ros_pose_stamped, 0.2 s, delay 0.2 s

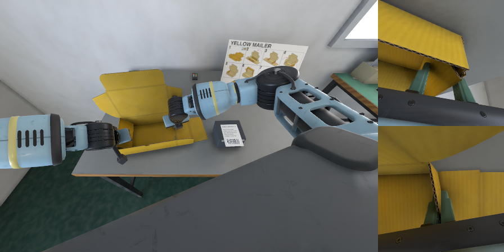R 574 -109 18, 39 0 -92, 2 -100 0, 3. L 547 145 58, 51 3 -86, -2 100 2, 40. Base. Head -21 52. Camera 167 -26 539, 57 -22 -79, -36 -93 0
right_pose: {position: {x: 0.5738, y: -0.1085, z: 0.0180}, orientation: {x: 0.980, y: 0.009, z: 0.197, w: 0.001}}
right_gripper: {position: 0.0029}
left_pose: {position: {x: 0.5467, y: 0.1448, z: 0.0584}, orientation: {x: -0.005, y: 0.964, z: 0.013, w: 0.265}}
left_gripper: {position: 0.0403}
base: {forward: 0.0000, left: 0.0000, turn_left: 0.000}
head: {pan: -0.372, tilt: 0.913}

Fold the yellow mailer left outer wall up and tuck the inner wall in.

right_pose: {position: {x: 0.5715, y: -0.1047, z: 0.0226}, orientation: {x: 0.981, y: 0.020, z: 0.191, w: -0.003}}
right_gripper: {position: 0.0000}
left_pose: {position: {x: 0.5482, y: 0.1416, z: 0.0574}, orientation: {x: -0.008, y: 0.965, z: 0.019, w: 0.262}}
left_gripper: {position: 0.0300}
base: {forward: 0.0000, left: -0.0001, turn_left: 0.000}
